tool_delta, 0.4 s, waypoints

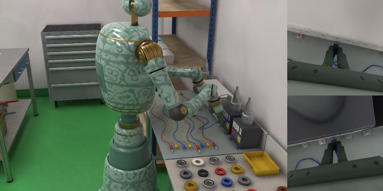R 442 850 1612, 36 93 3, 15 -2 -99, 12. L 400 850 1915, 36 93 6, 13 1 -99, 12. Base. Camera 908, 0 39 92, 100 0 0

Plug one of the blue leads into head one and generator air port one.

R517501505500503500488 L516500505500502500488 B500500500
